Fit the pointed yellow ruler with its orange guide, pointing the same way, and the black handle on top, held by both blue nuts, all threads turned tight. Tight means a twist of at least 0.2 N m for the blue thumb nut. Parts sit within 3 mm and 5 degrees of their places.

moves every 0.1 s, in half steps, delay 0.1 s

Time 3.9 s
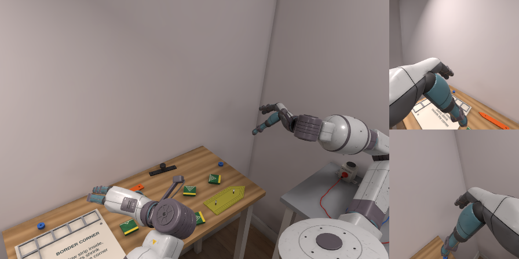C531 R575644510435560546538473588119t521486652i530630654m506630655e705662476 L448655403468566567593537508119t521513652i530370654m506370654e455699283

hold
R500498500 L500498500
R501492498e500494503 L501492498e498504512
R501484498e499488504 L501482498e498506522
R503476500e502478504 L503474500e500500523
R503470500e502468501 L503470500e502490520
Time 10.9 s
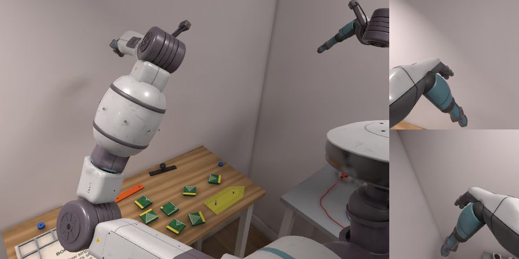C531 R624555499464560571574473561119t521486652i530630654m506630655e726560399 L462567462503566575586537464119t521513652i530370654m506370654e440637365

hold
hold
hold
Lm500501500
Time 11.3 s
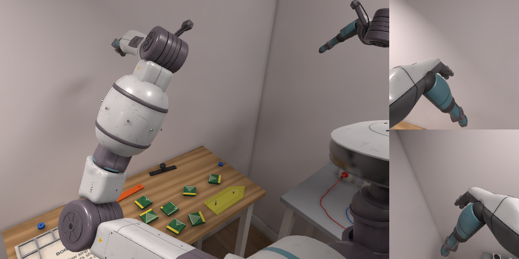C531 R625555499464560571574473561119t521486652i530630654m506630655e726560399 L463567462503566575586537464119t521513652i530370654m506370654e441637364

Li498500500m500515501
Li495500500m500553484
Li493500499m502570455
Li494500499m503553446
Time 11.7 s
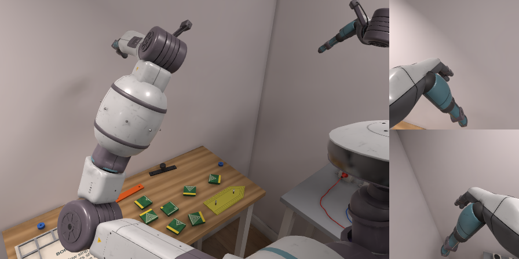C531 R625555499464560571574473561119t521486652i530630654m506630655e726560399 L463567462503566575586537464112t521514652i528371654m505393653e440637364

Lm502522461
hold
R500500500 Lm500502492
Lm500500494
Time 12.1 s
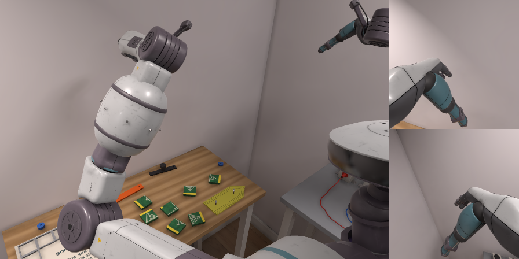C531 R625555499464560571574473561119t521486652i530630654m506630655e726560399 L463567462503566575586537464085t521514652i522371653m508446599e440637364

L500500500t500498501i500509502
L500504500t500494501i500513502
L497508500t500491501i500514501
Lt500489501i500512500
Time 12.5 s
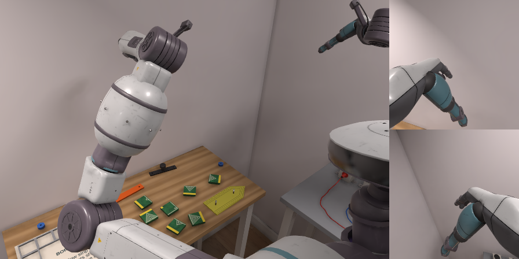C531 R625555499464560571574473561119t521486652i530630654m506630655e726560399 L463567462503566575586537464079t522512652i522379654m508446593e440637364

Lt500489501i500510500
Li500510497
Lt499496499i500511492
Lt500494499i502510486
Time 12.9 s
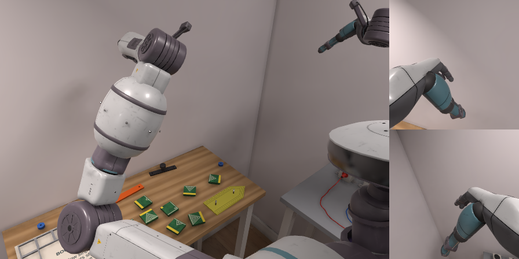C531 R625555499464560571574473561119t521486652i530630654m506630655e726560399 L462568462503566575586537464058t522498654i522394654m508446593e440638364

Lt500491499i503509484
L499504502t500491498i501503492
L493522515495502503500t501491493i501504495
L481560536485504506500t502490485e492512484
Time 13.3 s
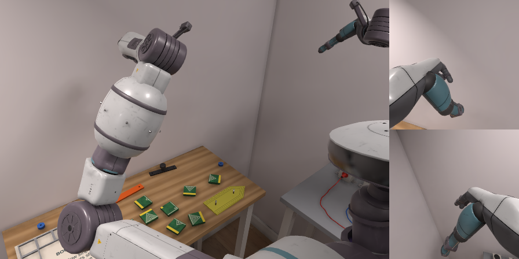C531 R625555499464560571574473561119t521486652i530630654m506630655e726560399 L462568462503566575586537464043t522489653i524407637m508446593e440638364

L464610561475508509500t502489482e486522469
L447660576466510511500t500492491e481532457
L431712580457514512500t500494501i501507498m500500498e480540445
L416758571451516510500t501500498i499500500m501500500e478546434
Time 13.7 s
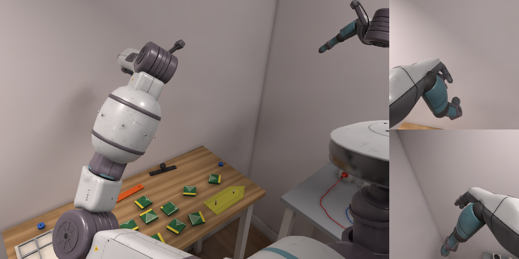C531 R625555499464560571574473561119t521486652i530630654m506630655e726560399 L456588472501578563582536454028t524476636i525409635m508446593e438642358

L401790547450516509500t501501499i499500500e477546426
L394810515451516507500t500500495i499496501m500500501e478546421
L392810481452514505500e481544421
L398788452458512502500e486536425
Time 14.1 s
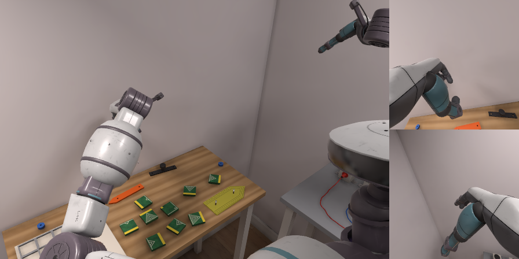C531 R625556499464560571574473561119t521486652i530630654m506630655e726560399 L437647481500595531573521435027t524475635i525411635m509446593e434651345

L409752435463510501500e488528432
L427700431473508502500e489520443
L449642442482504501500e494516459
L472576465490502500500e497508478
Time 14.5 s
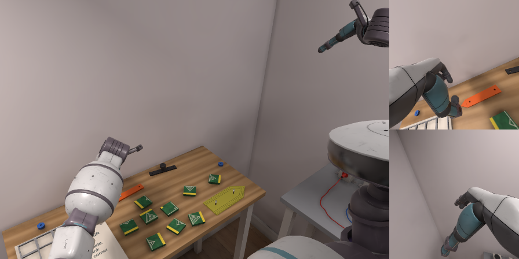C531 R625555499464560571574473561119t521486652i530630654m506630655e726560399 L419699469500600505568503427026t524474633i525409635m508446593e431657331

L489526488
L500508497
hold
hold
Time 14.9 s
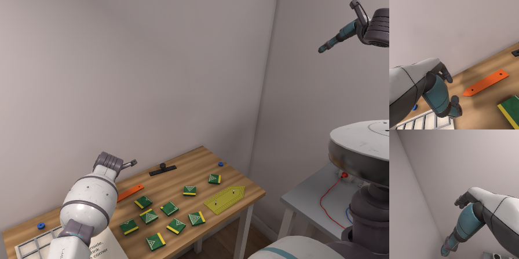C531 R625555499464560571574473561119t521486652i530630654m506630655e726560399 L415709464500600500567500426026t524474633i525409635m508446593e431658328

L513512510
L528526520
L545540530499502502500
L549546539
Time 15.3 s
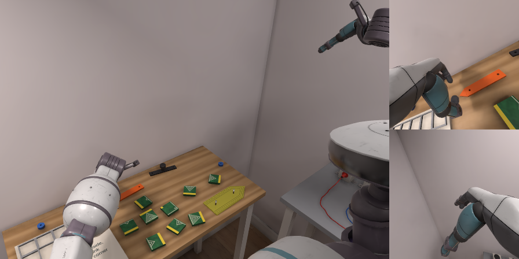C531 R625555498464560571574473561119t521486652i530630654m506630655e726560399 L418712466501600500567500426026t524474633i525409635m508446593e432660330

L549552547
L541554548e525524548
L527548537
L514540521
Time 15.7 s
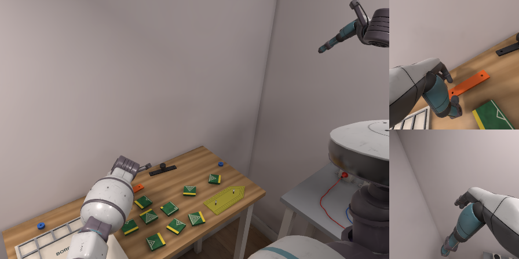C531 R625556499464560571574473561119t521486652i530630654m506630655e726560399 L427722475500600500567500425026t524474633i525409635m508446593e437666339

L504526508
L500516500
L500508500
hold
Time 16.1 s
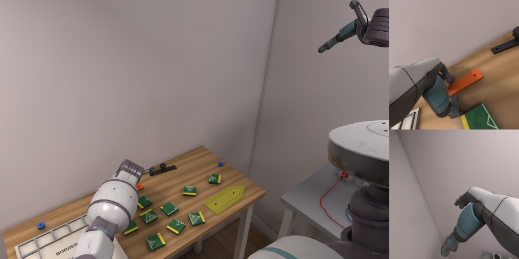C531 R625555499464560571574473561119t521486652i530630654m506630655e726560399 L429728478500600500567500426026t524474633i525409635m508446593e439668342

hold
L500506500i500500501
hold
hold
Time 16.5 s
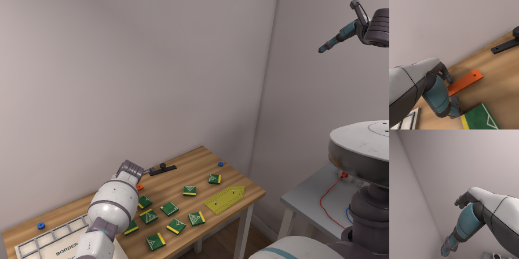C531 R625555499464560571574473561119t521486652i530630654m506630655e726560399 L429728478499600500567501426026t524474633i525410634m508446593e439668342

Lt500498500i500501501
Lt500495500i500504501
hold
Lt500496500i500504501
Li500504501
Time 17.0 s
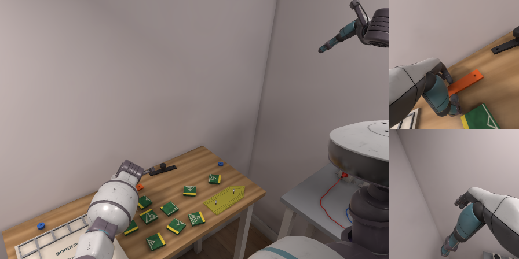C531 R625555499464560571574473561119t521486652i530630654m506630655e726560399 L429728478499600501567501426020t524470633i525413635m508446593e439668342

Li500504501
Lt500498500i500504501
Lt500498500i500504500
Lt500497500i500505500
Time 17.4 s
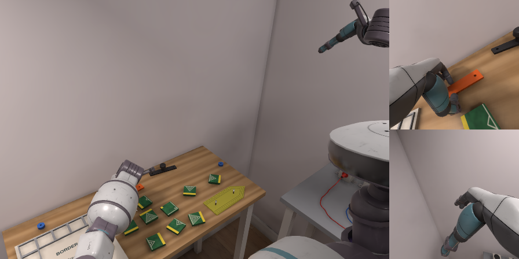C531 R625555499464560571574473561119t521486652i530630654m506630655e726560399 L429728478499600501567501426015t524467633i526417635m508446593e439668342

Lt500501500i500501500
Lt501497499i501504499m500500498
Lt501493497i501507497m500501496
Lt501491497i501508497
Lt501490497i502509497m500500496
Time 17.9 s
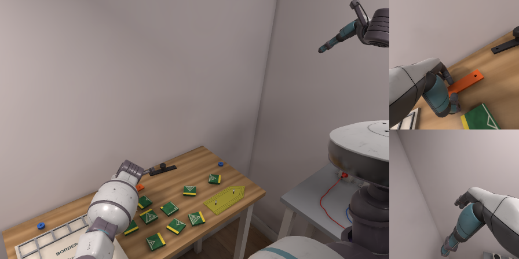C531 R625555499464560571574473561119t521486652i530630654m506630655e726560399 L429728478500600500567501426013t524466633i526419634m508446591e439668342

Lm500500496
Lm500500496
Lm500500496
L501500498
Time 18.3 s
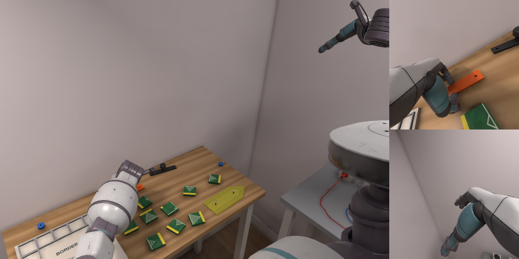C531 R625555499464560571574473561119t521486652i530630654m506630655e726560399 L429728478500600500567500426013t524465633i527419634m508446586e439668342

L504478498m500500496
L508450496500504500500
L516426500500520500500t501490496i501510497m500499497
L527428501500540500500e479460488
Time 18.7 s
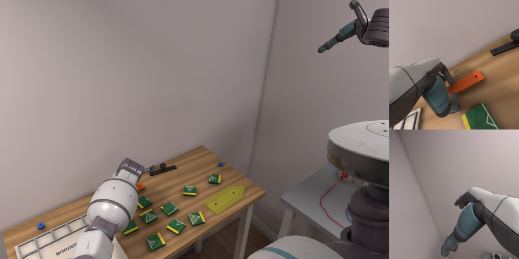C531 R625555499464560571574473561119t521486652i530630654m506630655e726560399 L430724478500600500566500425013t525465633i527419635m508446581e438667341

L549446503498554499500
L566466504498560499500i501510496m500499499
L578490501498564499500
L583498502500564497500
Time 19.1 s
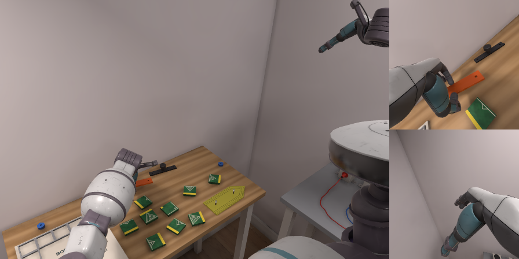C531 R625555498464560571574473561119t521486652i530630654m506630655e726560399 L439712478499600500537500407013t524466633i526419635m508445579e435661339

L584500500500564497500
L586500502500564497500e501494511
L586500502500564497500
L586502502500564497500
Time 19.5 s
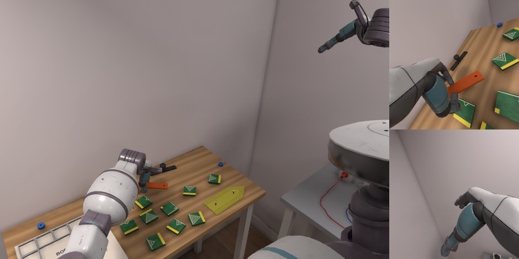C531 R625555499464560571574473561119t521486652i530630654m506630655e726560399 L456711478498600500493500400014t524466633i526419635m508444579e435660339

L586502502500564497500
L586502502498564499500
L587502503498564499500
L587502500497564498500
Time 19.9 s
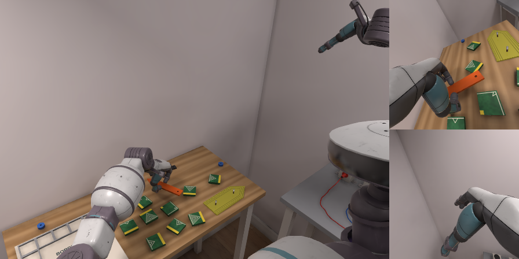C531 R625555499464560571574473561119t521486652i530630654m506630655e726560399 L473711478498600501450500413014t524466633i526419635m508444579e438661346

L587502500497564498500
L586500502498564499500e534502563
L587500503498564499500e539498567
L587500503498564499500e546498570
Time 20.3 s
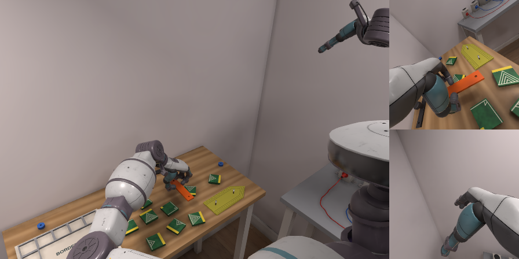C531 R625555499464560571574473561119t521486652i530630654m506630655e726560399 L490712478499600501417499444014t524466633i526419635m508444579e444663357

L587502503498564499500e552498572
L587502500498562499500e555498575
L586502502497562500500e558496574
L586500502497564500500e564490577
